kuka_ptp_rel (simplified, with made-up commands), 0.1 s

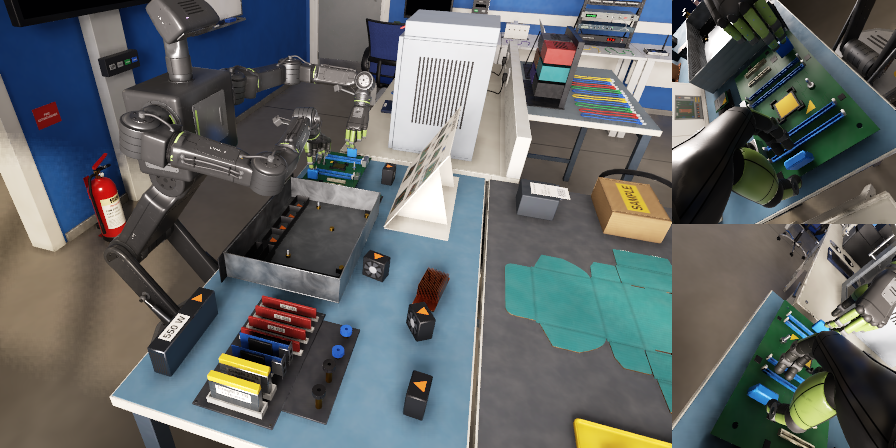R joints 74 -9 -82 89 69 -63 6, 321 249 82, 2 1 -100, 0 100 1, 32, tips 15 23 124, 24 70 125, 6 70 125, -10 40 67, -21 39 60. L joints 77 79 -79 81 115 -88 -89, 401 470 80, 0 16 -99, 0 99 16, 32, tips 15 -24 124, 24 -70 125, 7 -71 125, -10 -40 66, -21 -39 60. Torso joints 418. Base. Camera 787 -1040 745, -23 80 -56, 95 30 3

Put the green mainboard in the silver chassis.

R: PTP_REL {A1 0.48, A2 0.34, A3 -1.51, A4 0.12, A5 0.32, A6 1.53, A7 0.45}
R: GRIP(32.3)
L: PTP_REL {A1 -0.61, A2 0.09, A3 -0.29, A4 0.30, A5 0.05, A6 0.88, A7 -0.21}
L: GRIP(31.5)
